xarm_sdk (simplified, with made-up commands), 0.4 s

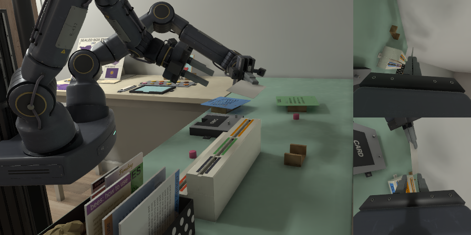R 497 -10 204, 87 -7 -49, 45 -30 84, 28. L 640 50 166, 22 -96 -18, 18 -14 97, 1. Base. Camera 496 -1013 390, -9 95 -29, 99 8 -7
right.set_servo_cartesian([496.6, -10.1, 204.1, 120.6, -13.5, 77.6])
right.set_gripper_position(214)
left.set_servo_cartesian([639.9, 49.6, 165.9, 100.2, 7.9, 14.4])
left.set_gripper_position(5)
base.move(0.0, 0.0, 0.0)

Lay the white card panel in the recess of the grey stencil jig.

right.set_servo_cartesian([515.9, 43.8, 194.4, 110.1, -4.4, 67.7])
left.set_servo_cartesian([619.2, 83.7, 171.4, 100.3, 10.9, 13.6])
left.set_gripper_position(3)
base.move(0.0, 0.2, 0.0)
